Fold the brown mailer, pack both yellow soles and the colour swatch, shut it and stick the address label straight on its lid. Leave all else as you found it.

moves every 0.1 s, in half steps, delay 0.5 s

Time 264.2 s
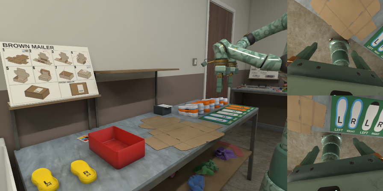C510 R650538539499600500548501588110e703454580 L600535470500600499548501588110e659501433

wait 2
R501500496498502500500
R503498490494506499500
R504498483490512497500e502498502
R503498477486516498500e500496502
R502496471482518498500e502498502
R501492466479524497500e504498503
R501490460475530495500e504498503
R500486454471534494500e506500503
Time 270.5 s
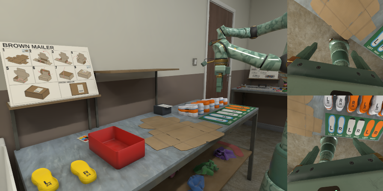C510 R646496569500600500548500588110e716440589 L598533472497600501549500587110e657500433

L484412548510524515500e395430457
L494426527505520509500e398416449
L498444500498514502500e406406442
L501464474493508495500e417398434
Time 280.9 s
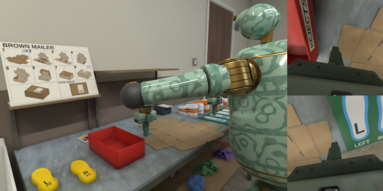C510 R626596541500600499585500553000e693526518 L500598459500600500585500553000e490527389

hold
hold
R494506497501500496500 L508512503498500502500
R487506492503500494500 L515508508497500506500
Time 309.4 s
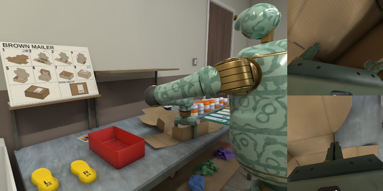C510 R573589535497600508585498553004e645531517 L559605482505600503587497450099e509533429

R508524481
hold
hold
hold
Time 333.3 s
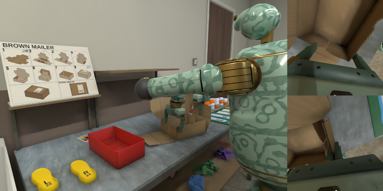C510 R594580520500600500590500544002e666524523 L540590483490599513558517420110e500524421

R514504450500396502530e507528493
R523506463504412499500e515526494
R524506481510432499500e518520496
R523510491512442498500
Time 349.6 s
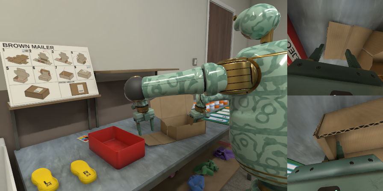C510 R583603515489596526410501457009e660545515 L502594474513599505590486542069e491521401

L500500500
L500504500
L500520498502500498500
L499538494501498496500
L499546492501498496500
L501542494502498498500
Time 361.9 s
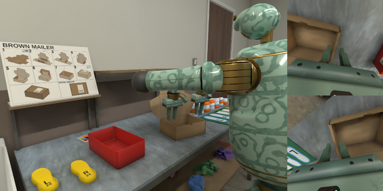C510 R585577508494599512409500458028e658528521 L538578483495599513409501458027e498516418

hold
R523494503496520499505 L485494490494482499503
R545488508492544497511 L467490478489462495509
R571484515488570498500 L449484464489438489500
R587482521484588498500 L433484452486420488505
R587486529480594501500 L428488447489414489500
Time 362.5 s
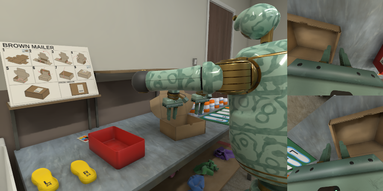C510 R585577508494599512409500458028e658528521 L538578483495599513409501458027e498516418

R580490540480592503500 L430492443495414493505
R572492557481592507500 L433496432497412496500
R564492568481592511497 L433500418498408498506
R551494562485578512500 L433502404498400500500e484484391
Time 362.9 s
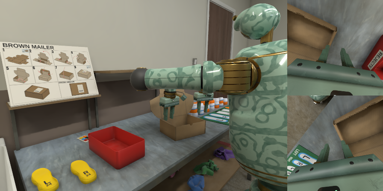C510 R599574512500600505400499504039e671522523 L527575476498600503435501424041e494511411

R534496546491556509500 L433504394498398500506
R518498526497530504500 L443504405498412500500
R505498507 L457502421498432500500
L464502430498440500500
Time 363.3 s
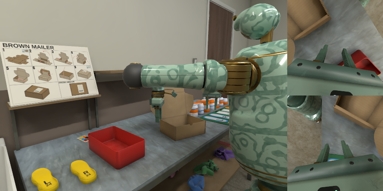C510 R615572523492599492426500567036e691518520 L512574461501600500496500400052e489508393

L467502432498442500506
L467502432498444500500
L464504430498444500500
L466504428500442500500
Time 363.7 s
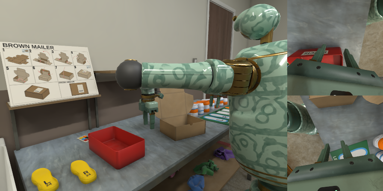C510 R619572530486598490446500584036e698518518 L501575441500600500558500418058e489508371

L466502424500438500506
L455502401498420500500
L445506374498402498504
L444506364500396498500e568520402
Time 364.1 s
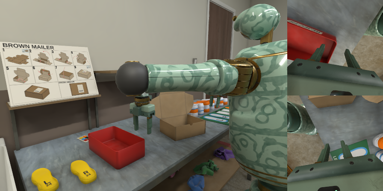C510 R619572530486599490446500584036e698518518 L493576426500600500587500450064e492510355

L446506368500400500504e568520418
L452506381498410500500e560516438
L458504393498420500503e551506455
L464504408498432500500e542502464
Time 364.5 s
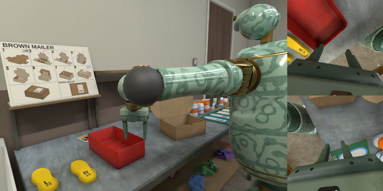C510 R619572530486599490446500584036e698518518 L485576409500600500600500498074e502513336

L470504425498444500500e527500478
L479502448498462500500e518498485
L488500467498476500500e513502490
L494500485e504500497
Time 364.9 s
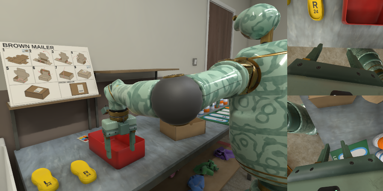C510 R619572530486599491446500584036e698518518 L475578382501600500577499564081e516516321

L499500496500498500500
hold
L500498500
B500501499
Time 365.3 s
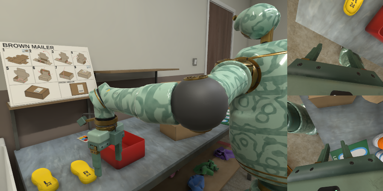C510 R619572530486599491446500584036e698518518 L469578367501600500549500587081e521517317

B499506492
B498515479
B498526464
B497536452
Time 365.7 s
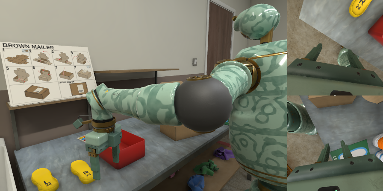C510 R619572530486599491446500584036e698518518 L469578366501600500546500589081e521517317

B497542443
B497545439
B497544439
B497541445
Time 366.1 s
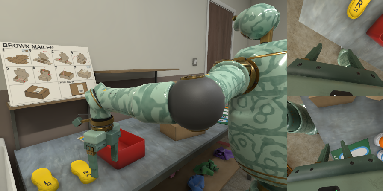C510 R623572526485598491451500587036e700518510 L463578372501600500551500586081e511517320

B498535453
B498525465
B498514480
hold
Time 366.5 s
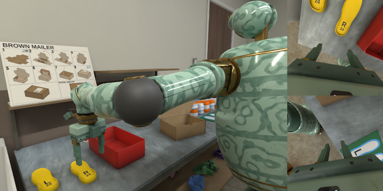C510 R629572516484599494465500594036e703518485 L447578388501600500564500577081e484517331

hold
hold
hold
hold
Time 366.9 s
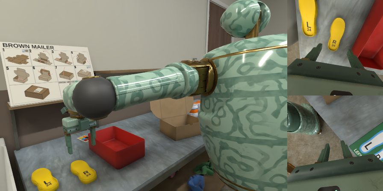C510 R633572507484599496477500597036e703518469 L436579404501600499573500568081e469517340

hold
hold
L498524500
L496550503
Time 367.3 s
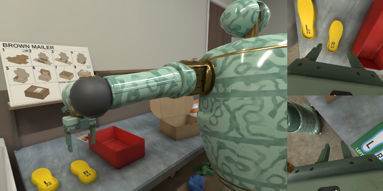C510 R633572507483599496478500597036e703518469 L437578404501600499573500568081e469517340

L494570503500500502500e493516511
L494580503e492518513
Re500500500 L496574503e494516515
L500562500
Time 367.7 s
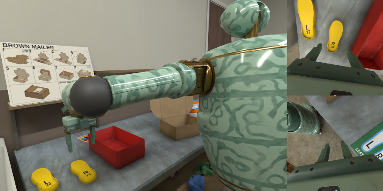C510 R634572507483599496478500597036e703518469 L436582404501600500573500568081e469517340

L500546498
L500534498
L500522500
L500514500
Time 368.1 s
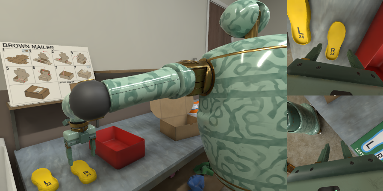C510 R633572507483599496478500597036e703518469 L435596405500600499573500568081e467520344

L500508500
hold
hold
L502498500500500500468
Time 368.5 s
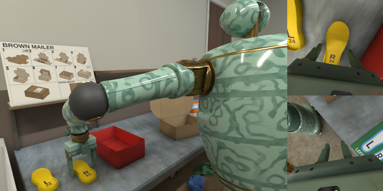C510 R633572507483599496478500597036e703518469 L435605405500600500573500568081e466520346

hold
hold
hold
hold
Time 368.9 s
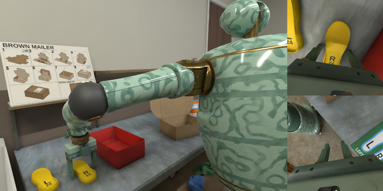C510 R633572507483599496478500597036e703518469 L435606405500600500573500568081e465520347

hold
L499462492e513500476
L498424484502500500494e519496463
Re500496500 L499410480e522490465
